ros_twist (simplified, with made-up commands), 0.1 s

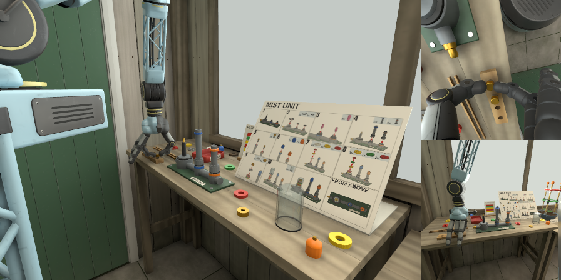R 614 30 28, 0 1 -100, -59 81 1, 12, tips 0 -20 157, 30 108 171, 0 15 160, -30 105 171. Camera -216 -460 312, 93 28 -23, 28 -96 -1

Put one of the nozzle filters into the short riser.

twist: {linear: {x: 0.001, y: -0.011, z: 0.072}, angular: {x: 0.00, y: 0.00, z: 0.00}}
gripper: {position: 0.000}
thumb: {thumb_x: 0.000, thumb_y: 0.000, thumb_z: 0.000}
index: {index_x: 0.000, index_y: 0.019, index_z: -0.007}
middle: {middle_x: 0.000, middle_y: 0.000, middle_z: 0.000}
ring: {ring_x: 0.000, ring_y: -0.022, ring_z: 0.009}
